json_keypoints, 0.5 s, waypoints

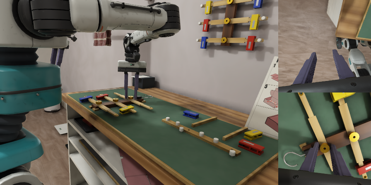R 495 -76 47, 0 0 -100, -71 71 0, 33. L 378 406 140, -24 -1 -97, 5 -100 0, 45. Base. Camera -180 -663 279, 76 61 -23, 63 -78 4
{"right": {"points": [494.8, -76.3, 167.0, 513.6, -94.6, 46.9, 476.3, -57.2, 47.0]}, "left": {"points": [407.1, 407.4, 256.7, 379.3, 373.7, 140.3, 376.3, 438.9, 140.4]}, "base": [0.0, 0.0, 0.000]}

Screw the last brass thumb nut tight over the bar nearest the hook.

{"right": {"points": [494.9, -76.3, 166.4, 502.0, -83.0, 46.4, 488.0, -68.7, 46.5]}, "left": {"points": [407.0, 407.5, 256.4, 379.1, 373.8, 140.0, 376.1, 439.0, 140.1]}, "base": [0.2, 0.1, 0.000]}
